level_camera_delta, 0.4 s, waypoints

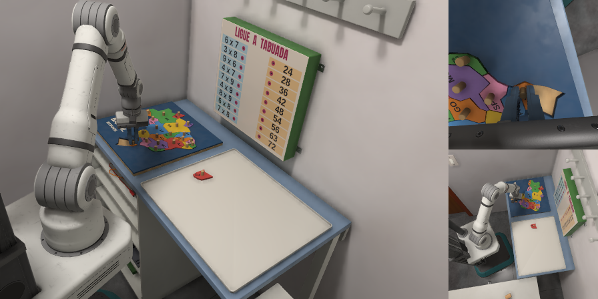R -270 784 1145, 0 100 1, -94 0 -34, 10. Camera 1580, 6 57 82, 99 -10 0

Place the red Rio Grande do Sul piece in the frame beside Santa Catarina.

R500499500500500500515
